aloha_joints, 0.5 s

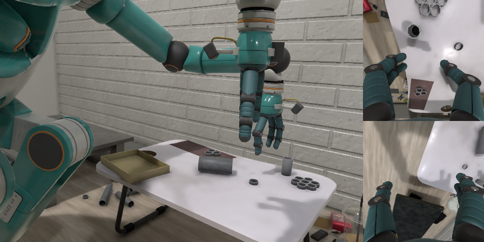R joints 121 22 -65 78 72 -98 -10, 557 106 459, 0 0 -100, 0 100 0, 126, tips 0 -75 146, 12 74 147, -12 74 147. L joints 67 63 -14 83 59 -94 82, 603 407 333, -1 1 -100, -44 -90 0, 69, tips 0 44 145, 12 -42 146, -12 -42 146. Torso joints 55. Camera 572 -382 560, -26 94 -21, 96 27 3
[1.169, 1.096, -0.242, 1.450, 1.024, -1.633, 1.425, 0.55, 0.000, 0.044, 0.145, 0.012, -0.042, 0.146, -0.012, -0.042, 0.146, 2.120, 0.382, -1.129, 1.369, 1.263, -1.713, -0.173, 1.00, 0.000, -0.075, 0.146, 0.012, 0.074, 0.147, -0.012, 0.074, 0.147, 0.055]

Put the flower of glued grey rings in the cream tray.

[1.492, 0.939, -0.437, 1.089, 0.951, -1.581, 0.979, 0.55, 0.000, 0.044, 0.145, 0.012, -0.043, 0.146, -0.012, -0.043, 0.146, 2.120, 0.382, -1.129, 1.368, 1.263, -1.713, -0.173, 1.00, 0.000, -0.075, 0.146, 0.012, 0.074, 0.147, -0.012, 0.074, 0.147, 0.055]
